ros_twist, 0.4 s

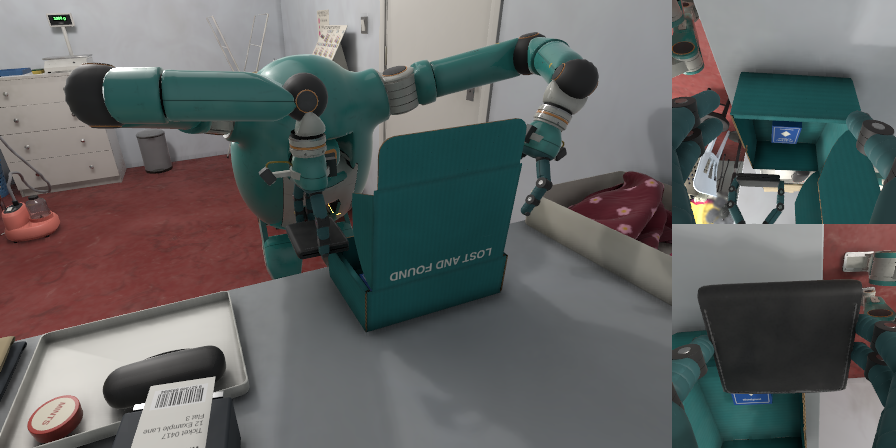R 437 -113 896, 0 -1 -100, -100 3 0, 103, tips 0 -62 146, 12 58 147, -12 58 147. L 488 263 915, 0 -49 -87, 100 1 0, 96, tips 0 58 146, 12 -56 147, -12 -56 147. Base. Camera 1058 -284 1238, -84 29 -46, 34 94 -4

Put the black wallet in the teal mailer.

right_twist: {linear: {x: 0.039, y: 0.258, z: -0.005}, angular: {x: 0.00, y: 0.00, z: 0.03}}
right_gripper: {position: 0.088}
right_thumb: {thumb_x: 0.000, thumb_y: 0.000, thumb_z: 0.000}
right_index: {index_x: 0.000, index_y: 0.000, index_z: 0.000}
right_middle: {middle_x: 0.000, middle_y: 0.000, middle_z: 0.000}
left_twist: {linear: {x: 0.000, y: 0.000, z: 0.000}, angular: {x: 0.00, y: 0.00, z: 0.00}}
left_gripper: {position: 0.096}
left_thumb: {thumb_x: 0.000, thumb_y: 0.000, thumb_z: 0.000}
left_index: {index_x: 0.000, index_y: 0.000, index_z: 0.000}
left_middle: {middle_x: 0.000, middle_y: 0.000, middle_z: 0.000}
cmd_vel: {linear: {x: 0.000, y: 0.000}, angular: {z: 0.000}}
